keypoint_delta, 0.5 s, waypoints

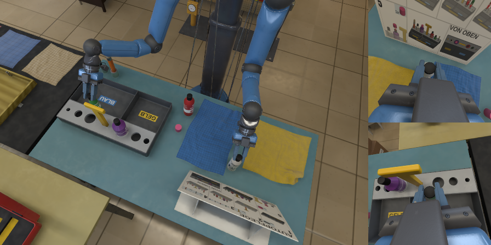R -423 880 580, -20 75 -63, -95 1 31, 27. L 262 942 309, -14 74 -65, -98 0 21, 27. Base. Camera 1911, 2 89 45, 100 -2 0

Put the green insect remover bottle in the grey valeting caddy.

R395520491470500508522499492 L501501499526500495472501507
